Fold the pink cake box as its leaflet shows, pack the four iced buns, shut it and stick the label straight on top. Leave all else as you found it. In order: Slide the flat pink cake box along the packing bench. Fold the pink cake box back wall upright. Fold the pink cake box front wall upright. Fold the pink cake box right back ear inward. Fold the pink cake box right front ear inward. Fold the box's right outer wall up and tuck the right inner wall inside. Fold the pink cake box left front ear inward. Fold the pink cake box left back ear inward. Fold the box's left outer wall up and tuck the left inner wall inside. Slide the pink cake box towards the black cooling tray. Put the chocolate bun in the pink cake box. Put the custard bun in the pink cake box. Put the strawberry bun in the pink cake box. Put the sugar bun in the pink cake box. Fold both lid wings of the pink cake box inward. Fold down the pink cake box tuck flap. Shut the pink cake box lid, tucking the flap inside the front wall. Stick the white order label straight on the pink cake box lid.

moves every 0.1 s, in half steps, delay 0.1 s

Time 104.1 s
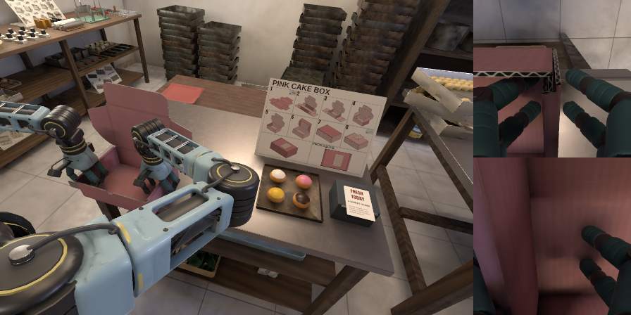C541 R453642367498600501404498528055t519464631i519535631m481536631r481464631e507577312 L399639369500600500404500528023t518520631i519480631m481481631r481519631e325574357

L503434497
L505418496
L503416503
Ri500500501 L498422513
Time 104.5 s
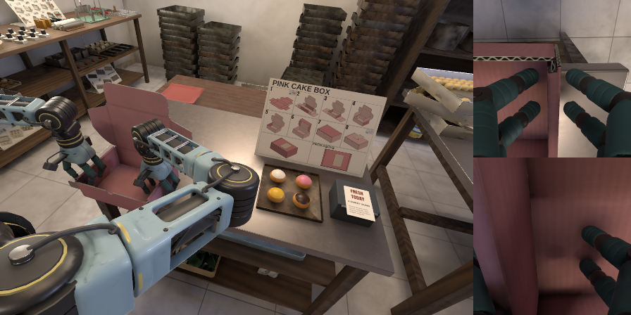C541 R453642367498600501404498528055t519464631i519535631m481536631r481464631e507577312 L400631369500600500404500528024t518520631i519480631m481480631r481520631e324571358

L487444527
L478470540
L478496538
L485512527
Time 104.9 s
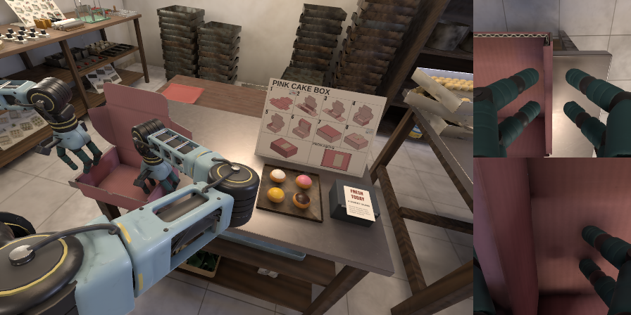C541 R453642367498600501404498528055t519464631i519535631m481536631r481464631e507577312 L398621372500600500404500528024t518520631i519480631m481480631r481520631e323567358

Ri500501500 L493522512
L497526505
L500524500
Ri500501501m500498501
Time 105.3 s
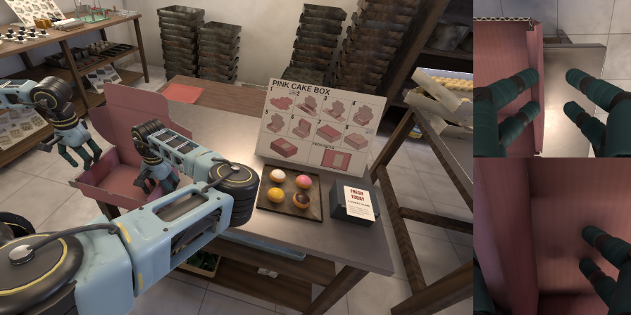C541 R453642367498600501404498528055t519464631i519535631m481536631r481464631e507577312 L397623375500600500404500528023t518520631i519480631m481481631r481520631e322568357

L498518501
Lm500498501
hold
Rm500497500 Li500497502m500497502
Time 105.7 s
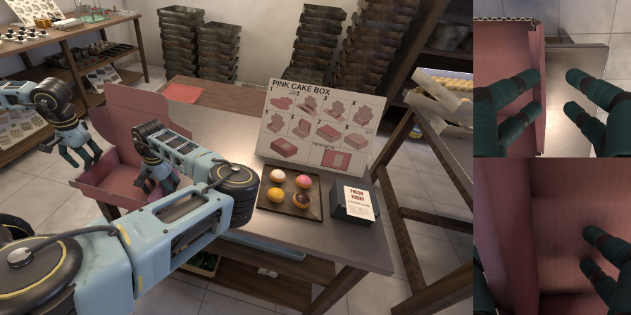C541 R453642367498600501404498529056t519464631i519536631m481536631r481464631e507577312 L397624375501600500404501528022t518520631i519482630m481482630r481520631e322568357

hold
Lm500496502
Li500496503
Rm500497500 L501504496m500496502
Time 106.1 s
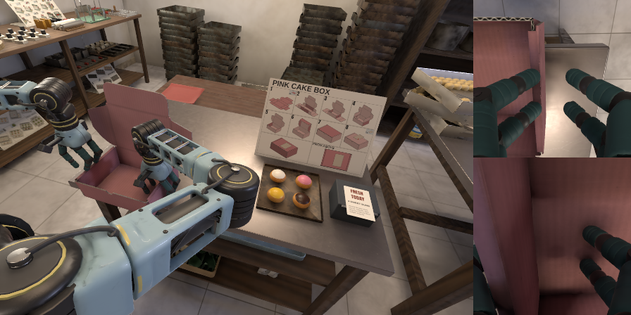C541 R453642367498600501404498529056t519464631i519536631m481536631r481464631e507577312 L397624375501600500404501528022t518520631i519481630m481482630r481520631e322568357

L506488486m500495502
L514488471
Ri500502501m500497500 L525496455i500496502m500496502
L525522457i500500499m500501500
